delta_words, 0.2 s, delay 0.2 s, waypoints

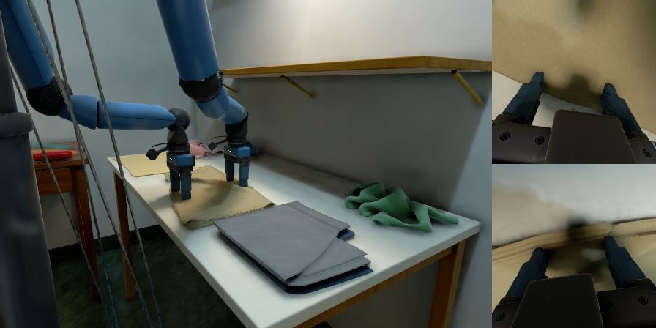R -31 327 1048, 0 100 0, 54 0 -84, 79. L -203 329 940, 0 100 0, 54 0 -84, 78. Base. Camera 350, 0 25 97, 100 0 0

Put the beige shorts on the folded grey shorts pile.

R down 5 away 1 tipaway 0 L down 6 tipaway 0 B500500500
